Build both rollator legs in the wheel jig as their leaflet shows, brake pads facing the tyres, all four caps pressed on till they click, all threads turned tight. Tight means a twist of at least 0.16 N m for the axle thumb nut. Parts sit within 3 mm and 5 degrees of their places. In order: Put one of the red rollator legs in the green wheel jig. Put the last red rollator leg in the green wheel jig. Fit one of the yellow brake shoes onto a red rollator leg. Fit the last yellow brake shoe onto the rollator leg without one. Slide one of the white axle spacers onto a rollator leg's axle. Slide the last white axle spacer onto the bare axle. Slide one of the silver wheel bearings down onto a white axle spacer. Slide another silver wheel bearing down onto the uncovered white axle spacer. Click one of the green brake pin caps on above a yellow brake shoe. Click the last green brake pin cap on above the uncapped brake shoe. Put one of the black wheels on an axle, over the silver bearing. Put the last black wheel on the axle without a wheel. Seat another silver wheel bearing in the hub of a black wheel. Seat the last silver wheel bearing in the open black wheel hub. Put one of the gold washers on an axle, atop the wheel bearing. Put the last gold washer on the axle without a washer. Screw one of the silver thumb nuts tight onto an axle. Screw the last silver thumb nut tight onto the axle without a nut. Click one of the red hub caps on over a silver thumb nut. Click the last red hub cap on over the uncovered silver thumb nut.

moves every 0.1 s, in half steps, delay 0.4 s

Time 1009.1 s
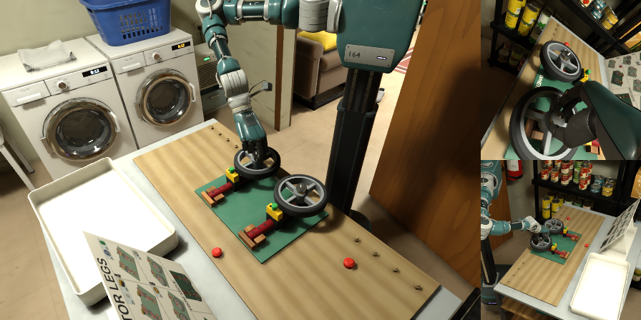C539 R506646441500600501537501407018t516531624i524565625m506563625r490542557l478542551e476565534

R502498499498562501500
R502498499501554502500
R502498499501542502500
R502498499500530500500
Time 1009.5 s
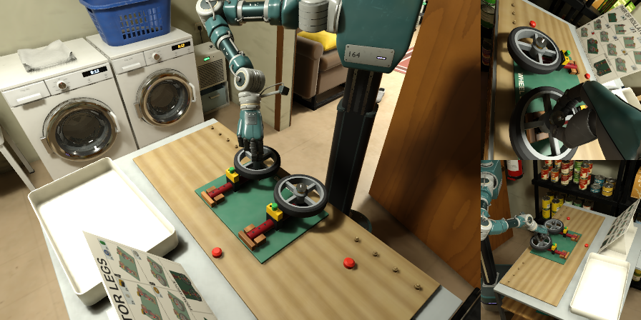C539 R506646441500600501492501400018t516531624i524565625m506563625r490542556l478542551e477566535

R502498499500522500500
R502498501501518502500
R502498499501512502500
R502498499500506500500
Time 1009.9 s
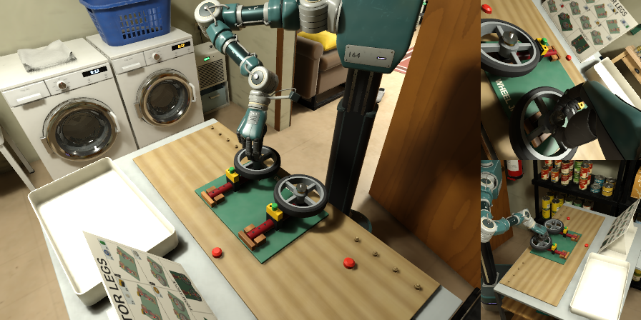C539 R506646441500600501457501410018t516530624i524565625m506563625r490542556l478542551e475570530

hold
hold
R502498499501524502500
R502498499501548502500
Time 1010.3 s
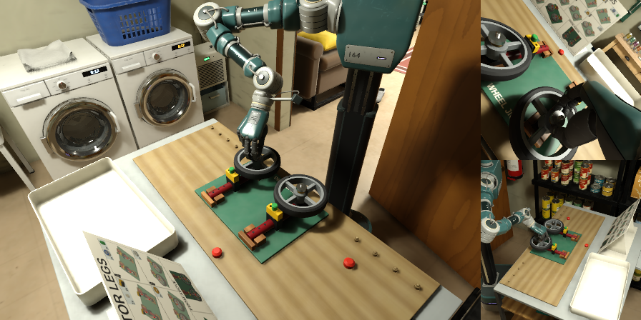C539 R506646441500600501447501415018t516530624i524564625m506563625r490542556l478542551e474571527

R504498499500552500500t502525490i497486495m499489496r500501499
R502498499500542500500
R502498501501526502500
hold
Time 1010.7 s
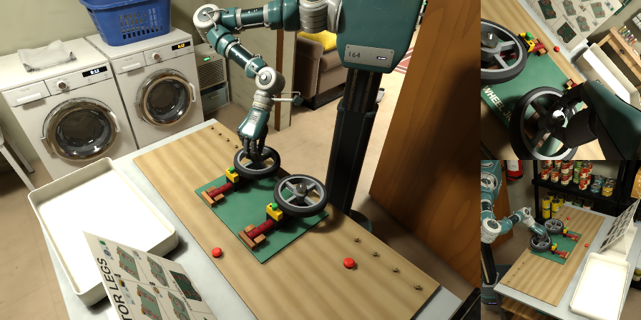C539 R506646441500600501438501422018t516530624i524564625m506563625r490542556l478542551e474572525

Rt507526491
R501498502
hold
R502498499500510500500
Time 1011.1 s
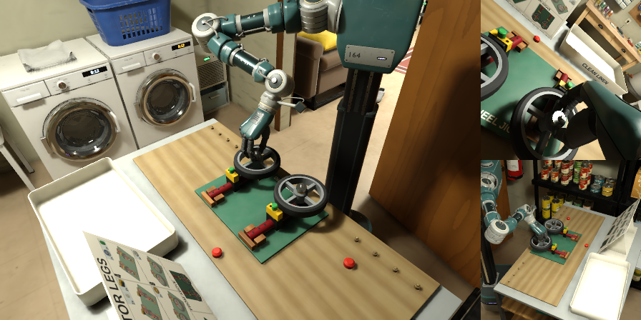C539 R506646440500600501420500440018t512530624i523564625m506563625r490543556l478542551e473577516

R502498499500532500500
R502498499500548500500t508526490
R502498499500548500500
R502498501501536502500
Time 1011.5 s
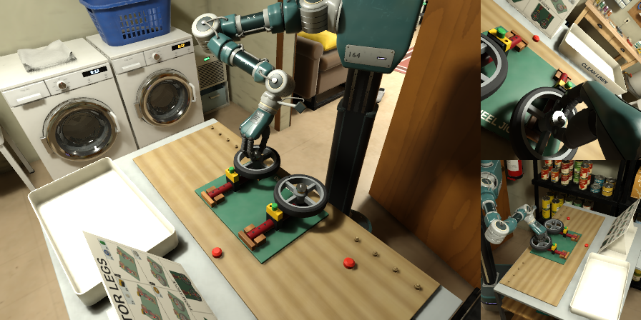C539 R506646441500600501420500441018t512530624i523564625m506562625r490543556l478542551e473577516

R502498501501520502500t511526490
hold
hold
R502498501500508500500
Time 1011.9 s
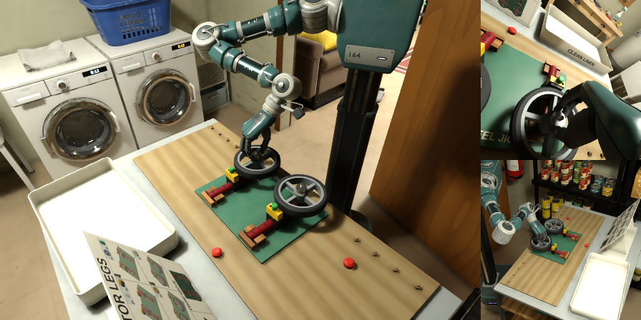C539 R506646440500600501407501464017t511530624i523563625m506562625r490543556l478542551e473581508

R502498499500516500500t512526490
R502498499500518500500
R502498499500514500500
Rt514526490
